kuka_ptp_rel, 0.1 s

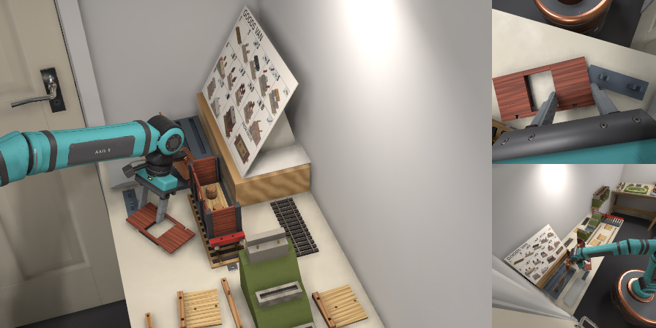R joints -11 13 98 -3 89 -6, 682 116 15, -33 -11 -94, -31 95 0, 61. Base. Camera 353 -1095 1243, 34 67 -66, 87 -48 -4

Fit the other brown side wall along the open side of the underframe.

PTP_REL {A1 0.00, A2 -0.09, A3 -0.23, A4 0.00, A5 0.32, A6 -0.01}
GRIP(51.6)
